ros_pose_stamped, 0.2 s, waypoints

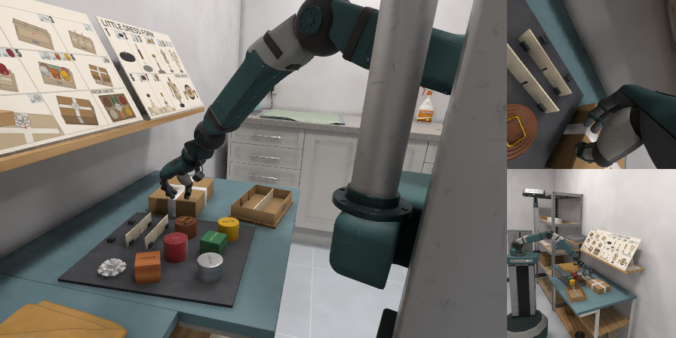R 183 712 93, 37 12 -92, -31 95 0, 26, tips 15 26 124, 21 67 126, 4 67 125. Base. Camera -431 127 439, 83 47 -30, 51 -86 6
pose: {position: {x: 0.1835, y: 0.7122, z: 0.0926}, orientation: {x: -0.155, y: 0.968, z: 0.030, w: 0.197}}
gripper: {position: 0.0258}
thumb: {thumb_x: 0.0146, thumb_y: 0.0263, thumb_z: 0.1241}
index: {index_x: 0.0210, index_y: 0.0669, index_z: 0.1256}
middle: {middle_x: 0.0040, middle_y: 0.0672, middle_z: 0.1249}
base: {forward: 0.0000, left: 0.0000, turn_left: 0.000}

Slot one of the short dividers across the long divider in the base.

pose: {position: {x: 0.1843, y: 0.7124, z: 0.0922}, orientation: {x: -0.155, y: 0.967, z: 0.030, w: 0.198}}
gripper: {position: 0.0260}
thumb: {thumb_x: 0.0146, thumb_y: 0.0260, thumb_z: 0.1242}
index: {index_x: 0.0210, index_y: 0.0676, index_z: 0.1256}
middle: {middle_x: 0.0040, middle_y: 0.0673, middle_z: 0.1249}
base: {forward: -0.0111, left: -0.0005, turn_left: 0.095}
